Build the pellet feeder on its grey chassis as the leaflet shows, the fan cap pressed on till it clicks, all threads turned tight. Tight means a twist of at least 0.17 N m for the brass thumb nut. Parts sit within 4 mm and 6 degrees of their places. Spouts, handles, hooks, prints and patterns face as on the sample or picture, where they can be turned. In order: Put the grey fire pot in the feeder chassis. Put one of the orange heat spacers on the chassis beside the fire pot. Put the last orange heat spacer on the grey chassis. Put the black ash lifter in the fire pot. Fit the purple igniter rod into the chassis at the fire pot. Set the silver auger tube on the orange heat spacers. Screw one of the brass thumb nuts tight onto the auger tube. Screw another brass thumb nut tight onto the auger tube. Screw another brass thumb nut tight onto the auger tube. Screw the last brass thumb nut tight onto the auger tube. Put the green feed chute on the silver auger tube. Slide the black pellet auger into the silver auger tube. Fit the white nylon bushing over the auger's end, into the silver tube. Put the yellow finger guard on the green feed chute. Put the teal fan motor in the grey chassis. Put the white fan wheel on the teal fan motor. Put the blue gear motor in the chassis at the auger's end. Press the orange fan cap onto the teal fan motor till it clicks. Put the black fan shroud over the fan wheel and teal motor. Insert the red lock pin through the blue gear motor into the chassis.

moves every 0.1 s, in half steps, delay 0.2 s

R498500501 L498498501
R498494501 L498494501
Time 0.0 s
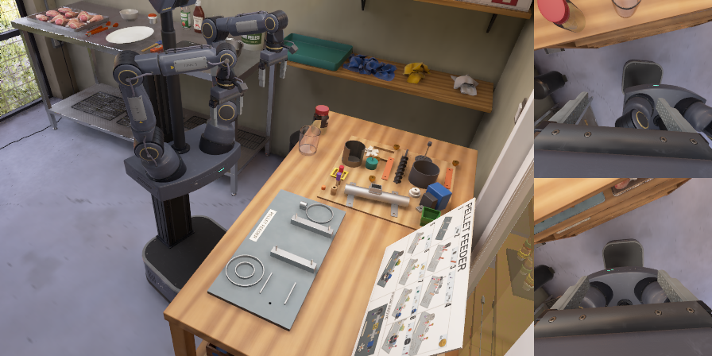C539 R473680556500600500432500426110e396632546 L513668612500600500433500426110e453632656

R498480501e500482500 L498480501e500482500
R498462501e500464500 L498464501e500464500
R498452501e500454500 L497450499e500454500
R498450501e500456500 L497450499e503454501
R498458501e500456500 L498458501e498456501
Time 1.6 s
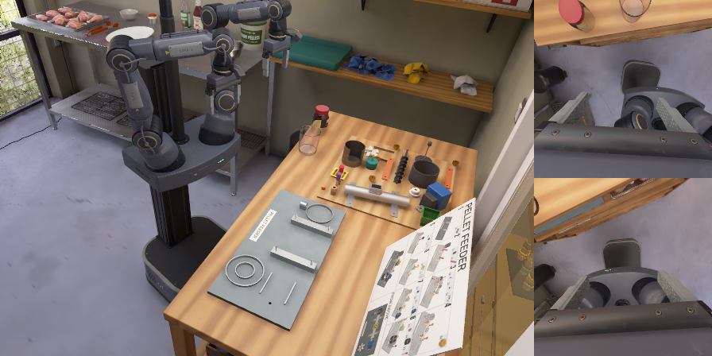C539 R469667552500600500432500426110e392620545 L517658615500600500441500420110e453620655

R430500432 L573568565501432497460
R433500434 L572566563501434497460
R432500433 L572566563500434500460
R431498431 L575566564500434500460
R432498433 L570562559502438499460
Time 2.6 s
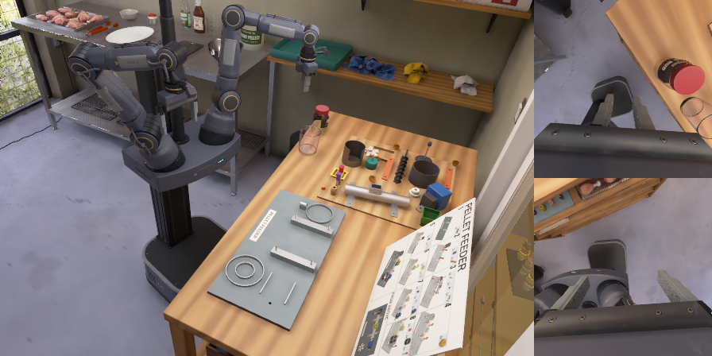C539 R436667518500600500433500426110e364626544 L550689643500600500540500408025e474620655

R434500436e480508505 L498498501500500500500
R444500445
R459498459
R476498477
hold
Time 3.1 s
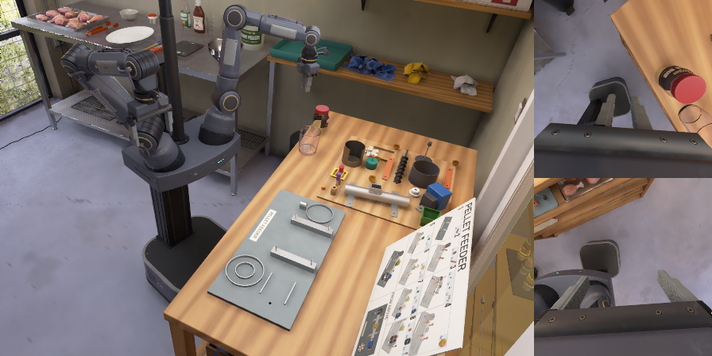C539 R419668501500600500433501426110e359628546 L551690644500600500543500410025e475620655

R498500501
hold
hold
hold
L498498501
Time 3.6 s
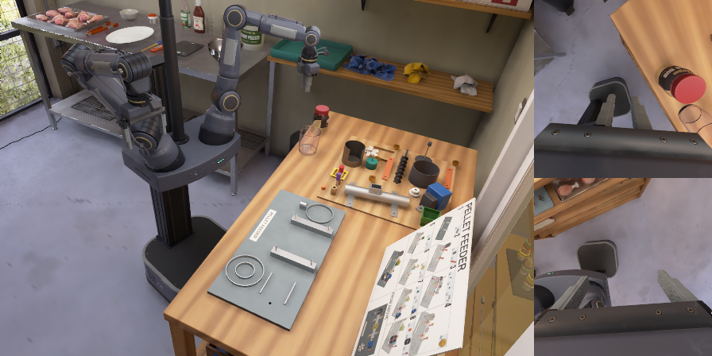C539 R416668498500600500432500426110e358628546 L551690644500600500543500410025e475620655

R499498503
hold
R498498501 L498498501
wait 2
B502502495
B509508482
B519515463
B527521447
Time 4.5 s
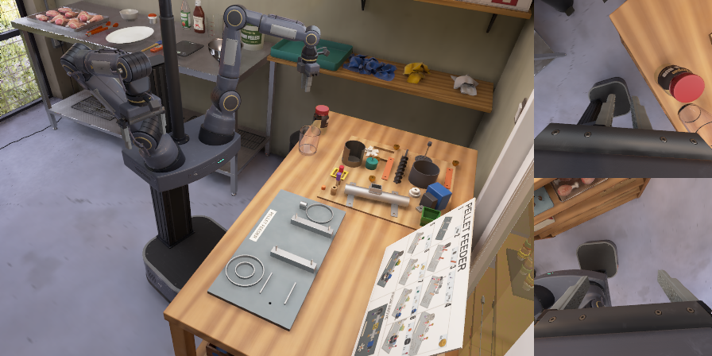C539 R416667498500600500432500427110e358628547 L552689643500600500543500409025e475620655

B531524438
B531524439
B527521447
B518514463
B509507481
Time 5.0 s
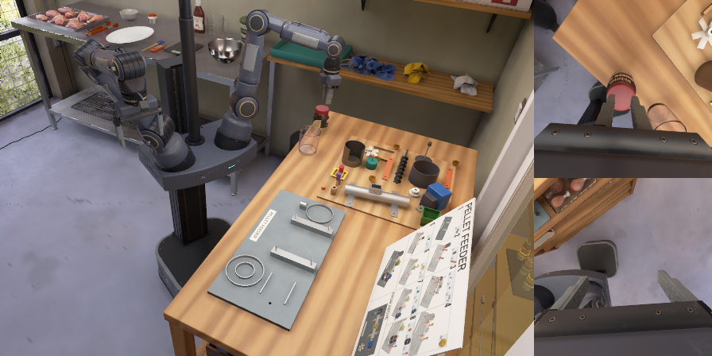C539 R412667498500600500419500441110e364628556 L574690615500600500524500403025e498620642

B506506486
B510513474
B517523455
B523530442
B524532439
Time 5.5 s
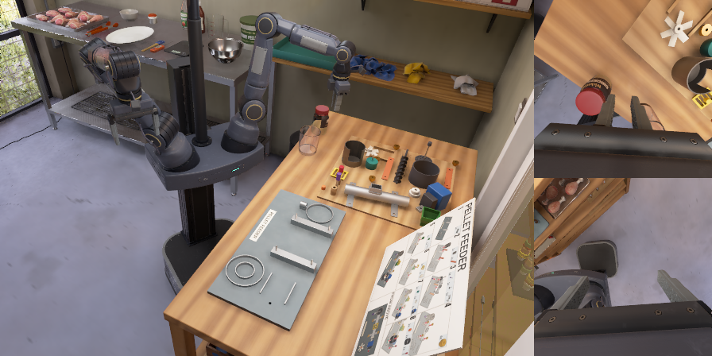C539 R408668500500600500414500449110e368628562 L580689600501600500515500401025e509620634

B523529443
B518523454
B510513472
hold
hold
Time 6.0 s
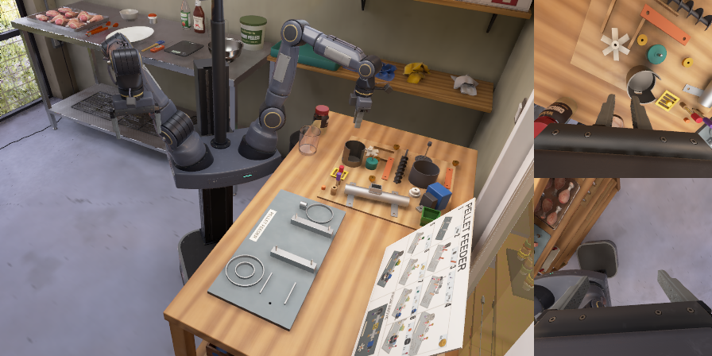C539 R408667505500600500406500466110e378628575 L596690571500600500496500400025e532620618

hold
hold
hold
hold
hold
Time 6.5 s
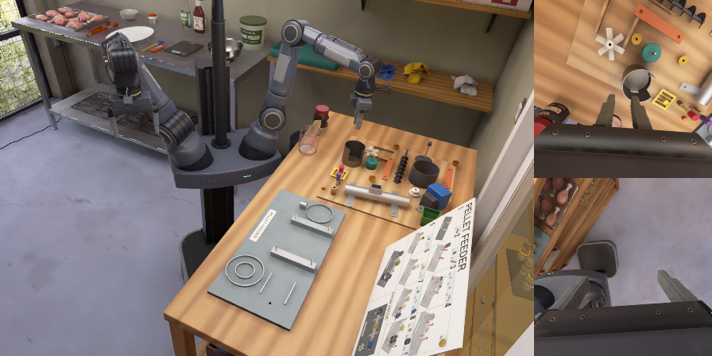C539 R407667506500600500405500467110e379628576 L595690570500600500495500400025e533620616

hold
L499514503
L501530502
L501546502
L501552502
L499546503
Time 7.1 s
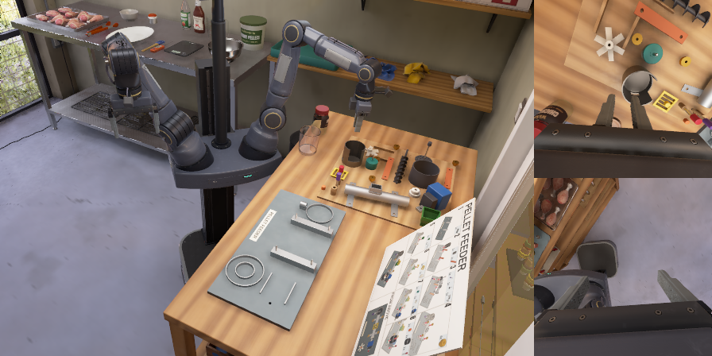C539 R407667506500600500405500467110e379628576 L596694570500600500495500400025e534620616

L499532503
L498516501
hold
hold
hold
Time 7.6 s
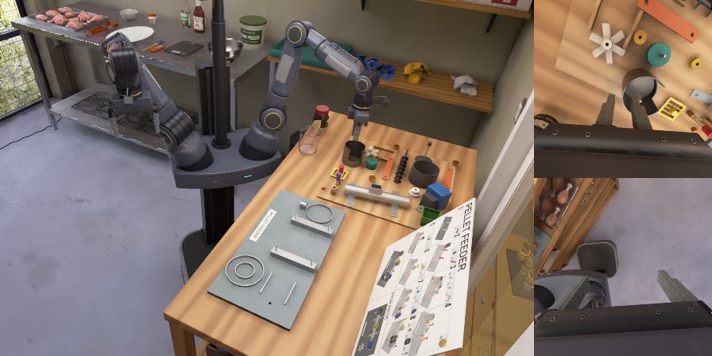C539 R407667506500600500405500467110e379628576 L596703570500600500495500400025e537620616

L502514503
L502528503
L502534503498502501500
L501530502
L499528503
L499524503
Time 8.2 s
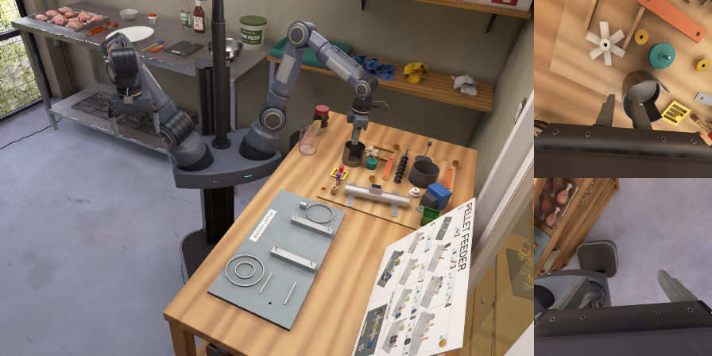C539 R407667506500600500405500467110e379628576 L596708570500600500494500400025e539621616

L498516501
hold
hold
hold
L499498503500500500475
hold
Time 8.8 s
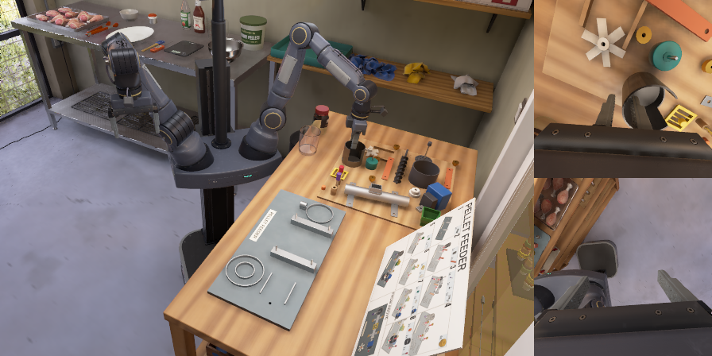C539 R407667506500600500405500467110e379628576 L596712570500600500494500400025e541622616

hold
hold
hold
L500500500
L500490500
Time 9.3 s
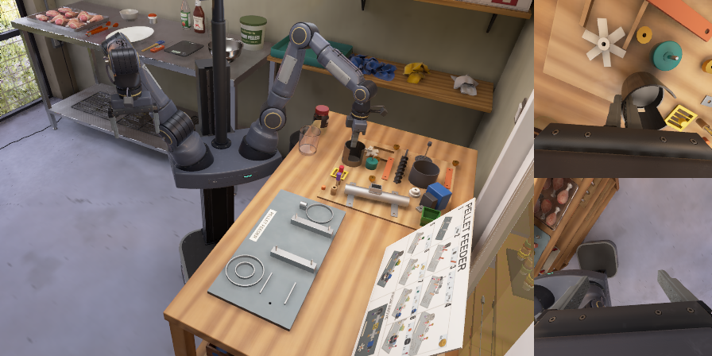C539 R407667506500600500405500467110e379628576 L596712571500600500494500400006e541622616

L500474500
L500452500
L498436501
L499422503
L499412503
L499418503
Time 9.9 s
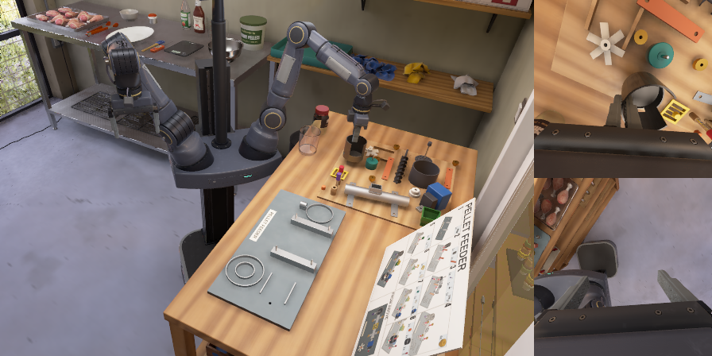C539 R407667506500600500405500467110e379628576 L596704570500600500494500400006e538621616

L498438501
L500462500
L500482500
L501494502
hold
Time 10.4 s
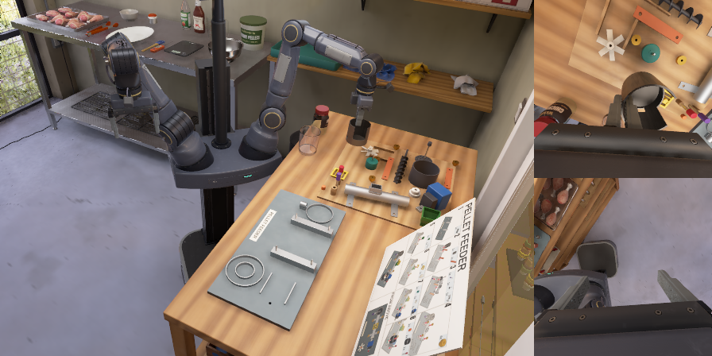C539 R407667506500600500405500467110e379628576 L596687571500600500494500400006e534620617

hold
B502498495
B508492481
B516484462
B522478448
B523476443
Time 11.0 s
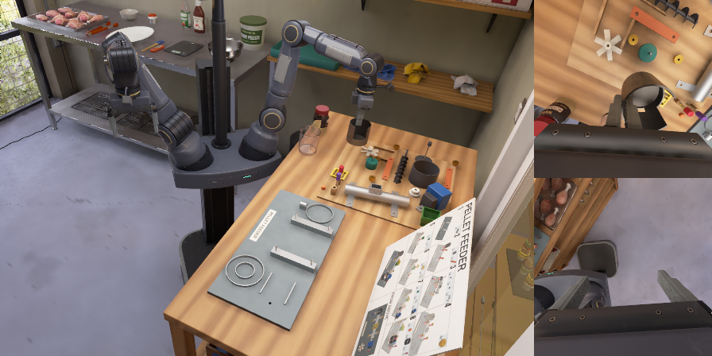C539 R405667506500600500405500469110e378628576 L595686567500600499492499400006e533620614

B521479448
B515485464
B508493481
B507495485
B513491472
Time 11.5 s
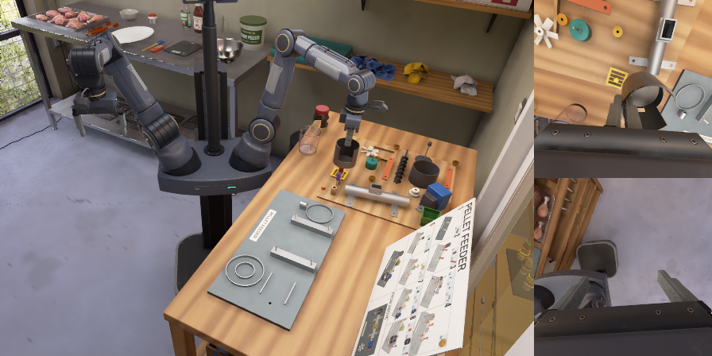C539 R381668504500600500401500486110e367628579 L579686531500600500475500403006e527620589

B522485454
B527481444
B527482446
B521485457
B512492474
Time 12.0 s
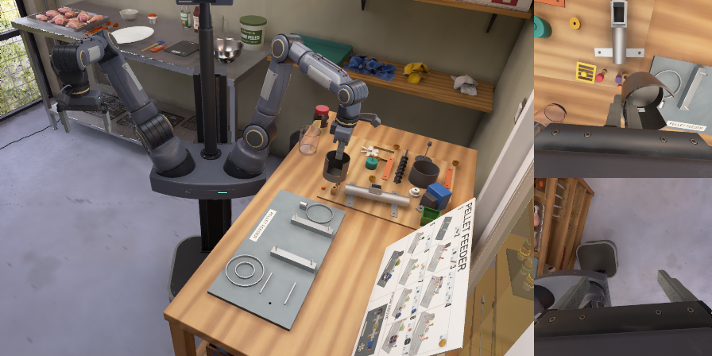C539 R367667505500600500400500498110e362628581 L567686508500600500464500407006e521620572

hold
hold
hold
hold
hold
